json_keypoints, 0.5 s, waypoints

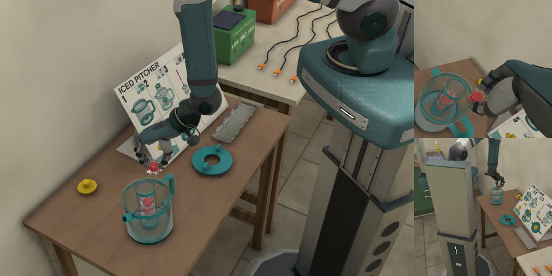R 467 -193 205, 12 3 -99, 82 -56 9, 25, tips 15 27 124, 21 67 125, 4 67 125. Base. Camera 679 581 974, -32 -68 -65, -90 43 0
{"arm": {"points": [451.9, -196.1, 323.6, 448.3, -180.1, 202.7, 485.1, -205.1, 206.5], "thumb": [15.1, 27.3, 124.3], "index": [20.7, 67.4, 125.1], "middle": [3.6, 66.6, 125.3]}, "base": [0.0, 0.0, 0.000]}

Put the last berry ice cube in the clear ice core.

{"arm": {"points": [490.4, -167.1, 322.8, 492.8, -154.9, 202.6, 518.7, -169.4, 205.3], "thumb": [15.3, 40.3, 120.4], "index": [20.4, 58.9, 123.1], "middle": [3.8, 61.7, 123.7]}, "base": [0.1, 0.0, 0.000]}
